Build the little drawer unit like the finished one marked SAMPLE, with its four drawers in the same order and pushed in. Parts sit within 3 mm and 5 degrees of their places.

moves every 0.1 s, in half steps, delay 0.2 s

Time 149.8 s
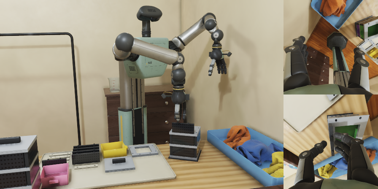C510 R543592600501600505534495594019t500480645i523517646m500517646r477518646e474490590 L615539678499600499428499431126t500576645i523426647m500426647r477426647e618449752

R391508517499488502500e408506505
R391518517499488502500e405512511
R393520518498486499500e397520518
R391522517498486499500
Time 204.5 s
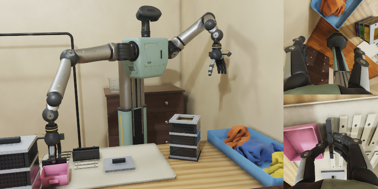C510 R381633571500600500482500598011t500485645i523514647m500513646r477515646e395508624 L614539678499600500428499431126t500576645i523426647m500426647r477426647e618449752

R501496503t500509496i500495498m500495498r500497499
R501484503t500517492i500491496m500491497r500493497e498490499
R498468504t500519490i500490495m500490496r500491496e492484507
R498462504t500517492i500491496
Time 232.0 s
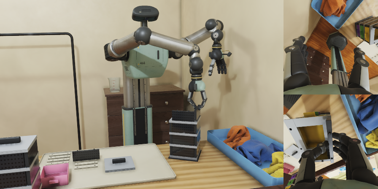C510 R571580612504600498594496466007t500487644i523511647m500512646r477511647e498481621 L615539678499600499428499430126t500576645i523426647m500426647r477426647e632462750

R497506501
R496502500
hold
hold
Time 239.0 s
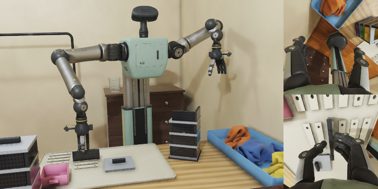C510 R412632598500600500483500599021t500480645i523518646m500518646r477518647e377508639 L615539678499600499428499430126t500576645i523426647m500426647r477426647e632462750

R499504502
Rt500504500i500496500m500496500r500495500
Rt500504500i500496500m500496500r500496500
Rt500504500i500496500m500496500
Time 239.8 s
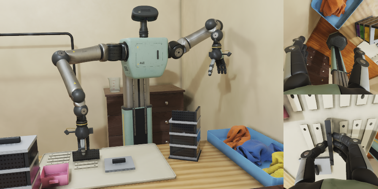C510 R412635598500600500483500599010t500485645i523512647m500512646r477512647e378509637 L615539678499600499428499430126t500576645i523426647m500426647r477426647e632462750

R499464502t500521489r500487495
R499466502t500521489i500488495m500489496r500487495
R501478503t500521489r500486495
hold
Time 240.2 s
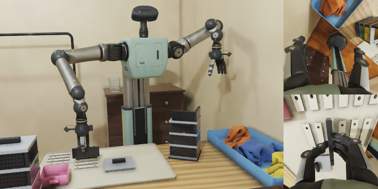C510 R412631598500600500483500599007t500487643i523512646m500511645r477511646e376508640 L615539678499600499428499430126t500576645i523426647m500426647r477426647e632462750

Rm500489495
R499498502
R501496503
R507484504
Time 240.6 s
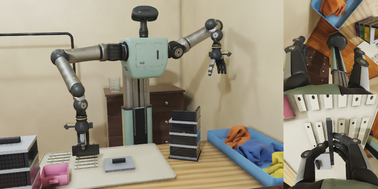C510 R412628598500600500483500599006t500487643i523511646m500511646r477511646e376507641 L615539678499600499428499430126t500576645i523426647m500426647r477426647e632462750

R517472506500502500500
R541466512500514500500
R564464516502526501500
R577462516502534501500
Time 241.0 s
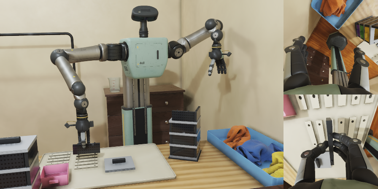C510 R414625599500600500483500599006t500487643i523511646m500511646r477511646e375507642 L614539678499600499428499430126t500576645i523426647m500426647r477426647e632462750

R580460515503536499500
R579460517501538498500
R578462519501538498500
R577460521503538499500
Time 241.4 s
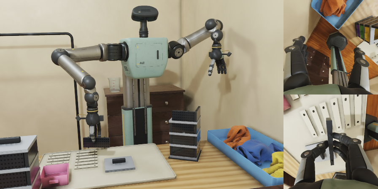C510 R429617602500600502506499600006t500487643i523511646m500511646r477511646e378506637 L615539678499600499428499430126t500576645i523426647m500426647r477426647e632462750

R576460518503540499500e538488456
R577458516500540500500
R577458516502538501500
R578458519503538499500
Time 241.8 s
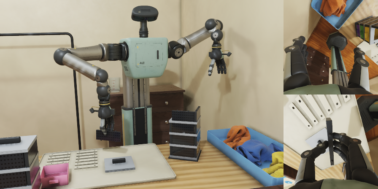C510 R446609605501600502534498594006t500487643i523511646m500511646r477511646e385505629 L615539679499600499428499430126t500576645i523426647m500426647r477426647e632462750

R576458518501538498500
R576458518501538498500e551482461
R574458517501538498500e561466459
R574456517501540498500e564454461
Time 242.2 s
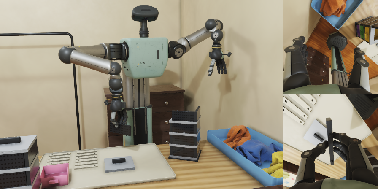C510 R463600609501600503559497580006t500487643i523511646m500511646r477511646e395503620 L615539678499600499428499430126t500576645i523426647m500426647r477426647e632462750

R576456518501540498500e567454464
R575456520501538498500e567462469
R574456517501538498500e573456474
R574456517501540498500e572454478
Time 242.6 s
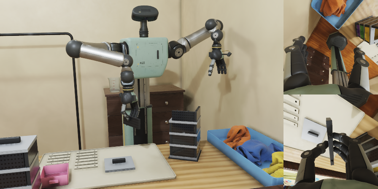C510 R477592611503600502578496563006t500487643i523511646m500511646r477511646e409494612 L615539679499600499428499430126t500576645i523426647m500426647r477426647e632462750

R572458516501538498500t500521490i500487494r500486493e567464482
R574456517502538496500e572456489
R573456519501538498500e575454493
R573456519501538498500e572466496
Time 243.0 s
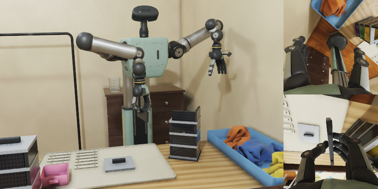C510 R493583615504600502592496538006t500487643i523511646m500511646r477511646e424485607 L615539679499600499428499430126t500576645i523426647m500426647r477426647e632462750

R574458517499538497500e571474497
R574462517499538497500e572460504
R574470517501538498500e574462508
R573488519501538498500e576486504
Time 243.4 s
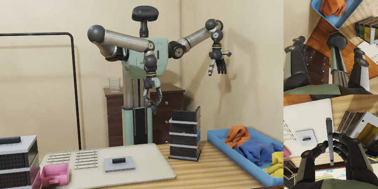C510 R512573619505600501600495508006t500487644i523511646m500511646r477510646e440477606 L615539679499600499428499430126t500576645i523426647m500426647r477426647e632462751

R572506518499538497500e575506502
R568522516499534497500
R556530513499528497500
R534534508499516497500
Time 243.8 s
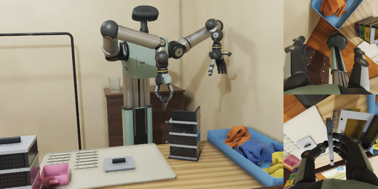C510 R529571622506600499598494479006t500487644i523511646m500511646r477510646e457473607 L615539679499600499428499430126t500576645i523426647m500426647r477426647e632462751

R512532504
R499518502
R495504502
hold
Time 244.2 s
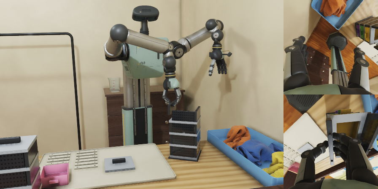C510 R538578624506600498594493466006t500487644i523511646m500511646r477510646e466478607 L615539679499600499428499430126t500576645i523426647m500426647r477426647e632462751

hold
hold
hold
hold
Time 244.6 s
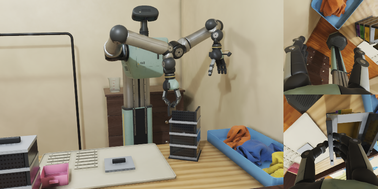C510 R537578624507600498594493466006t500487644i523511646m500511646r477510646e466479607 L615539679499600499428499430126t500576645i523426647m500426647r477426647e632462751

R494498499
hold
hold
hold
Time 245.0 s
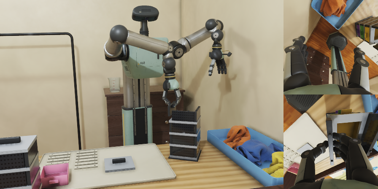C510 R537578624507600498594493467006t500487644i523511646m500511646r477510646e466479607 L615539679499600499428499430126t500576645i523426647m500426647r477426647e632462751

R502506501502500501500t500520491
R507514499501500503500
R507514499
R506512501
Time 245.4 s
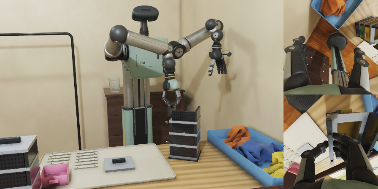C510 R537579624507600498594493467006t500487644i523511646m500511646r477510646e466479607 L615539679499600499428499430126t500576645i523426647m500426647r477426647e632462751

R502512501500500500500
R497512501
R496512500t500519491i500488495m500490496r500487494
R497510501
